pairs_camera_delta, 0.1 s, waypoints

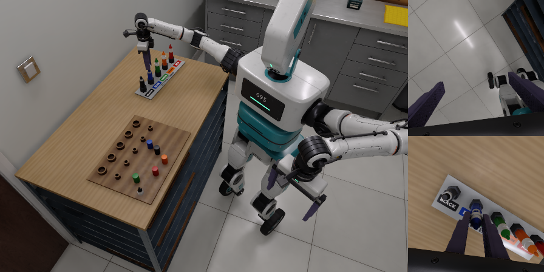R -302 -384 1586, -2 63 78, 7 -78 62, 24. L 260 199 899, -1 63 78, -67 -58 46, 128. Base. Camera 1129, 1 -63 -78

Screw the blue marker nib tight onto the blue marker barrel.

R: position x=+1 y=+3 z=+3 rotation rx=-0.1 ry=+0.2 rz=+0.1 grip=-5 | L: position x=+0 y=+1 z=+1 | base forward=+0 left=+0 turn_left=+0.0
